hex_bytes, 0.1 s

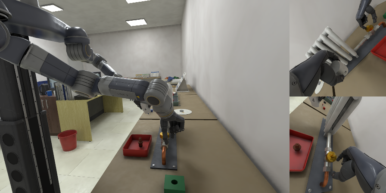R 86 288 577, 0 100 0, 58 0 82, 24, tips 15 19 125, 15 72 125, 6 43 74, -10 40 66, -21 39 59. L -9 225 877, 33 94 2, -88 30 36, 40, tips 15 -19 124, 24 -74 125, 6 -73 125, -10 -43 56, -22 -42 51. Base. Camera 375, -1 19 98, 100 6 0

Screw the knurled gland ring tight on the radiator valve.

89B8187F9800800800BED8008008008038268058008008008008008008008008007F98097FD800800800BCB8008008008008008008008008008008008008008008008007FB802
